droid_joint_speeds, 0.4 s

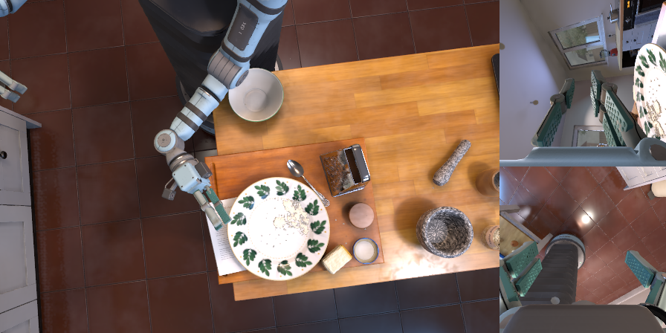R joints 70 0 46 0 -115 0, 552 -212 1127, 0 0 -100, 0 -100 0, 120. L joints 25 -2 62 74 74 -6, 495 409 1111, 30 93 21, -15 27 -95, 25. Torso joints 488. Camera 441 465 2083, -9 -7 -99, -61 79 0

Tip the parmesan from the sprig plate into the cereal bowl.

[0.00, 0.00, 0.00, 0.00, 0.00, 0.00, 0.00, 0.06, -0.22, -0.12, 0.33, 0.62, 0.02, 0.79, 0.000]
